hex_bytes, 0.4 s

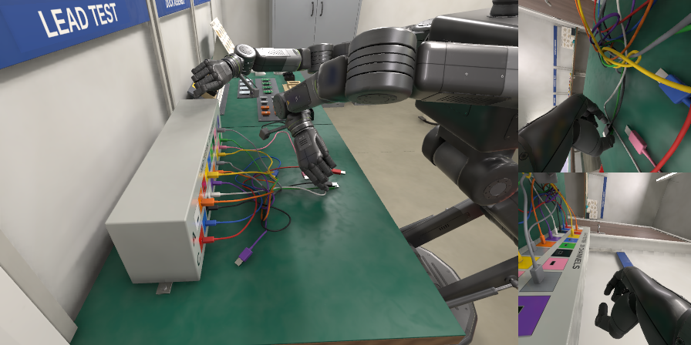R -185 238 716, -83 42 -37, 21 -38 -90, 6, tips 17 32 106, 18 62 108, 6 43 74, -10 40 66, -21 39 59. L 160 413 558, 59 80 -11, 18 1 98, 13, tips 15 -27 124, 15 -66 126, 7 -44 74, -10 -40 66, -21 -39 59. Base. Camera 431, -1 56 83, 100 2 0

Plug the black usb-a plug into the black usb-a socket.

800800800800800800EFB80080080080080080080080080080080080080080080080380580B800800800F597FF7B28008038527FF800800800800800800800800800800800800
